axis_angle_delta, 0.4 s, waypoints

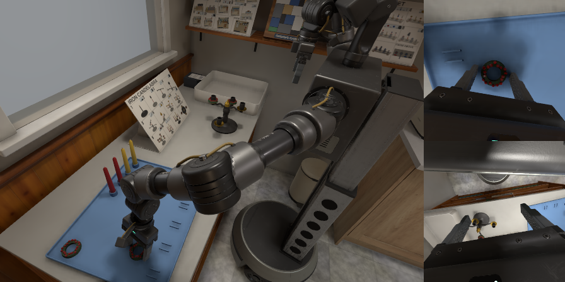R 210 15 462, 0 0 -100, -26 97 0, 110. L 398 703 23, 1 26 -96, 100 -3 0, 70. Base. Camera 73 863 766, 37 -67 -64, -84 -54 8

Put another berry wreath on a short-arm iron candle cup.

right position: 0.0 0.0 0.0
left position: 0.0 0.0 0.0; gripper: 4.5
base: 0.0 0.0 0.0
